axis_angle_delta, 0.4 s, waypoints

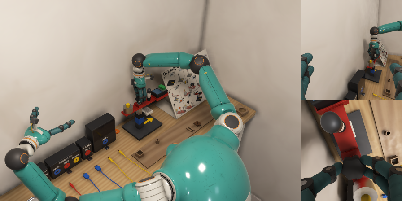R 556 -193 226, -1 0 -100, -95 30 1, 29, tips 0 -23 145, 12 22 146, -12 25 146. L 467 343 469, 50 -87 -7, -87 -49 -11, 126, tips 0 75 145, 12 -74 147, -12 -74 147. Base. Camera -445 738 1297, 55 -56 -62, -70 -71 2

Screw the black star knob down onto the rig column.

right position: -0.1 -0.2 0.1; rotation: -0.01 0.00 -1.00 54.0; gripper: 1.4; thumb: 0.0 2.8 -1.3; index: 0.0 -2.3 -0.9; middle: 0.0 -2.3 -0.8
left position: 0.0 0.0 0.0
base: 0.0 0.0 0.0
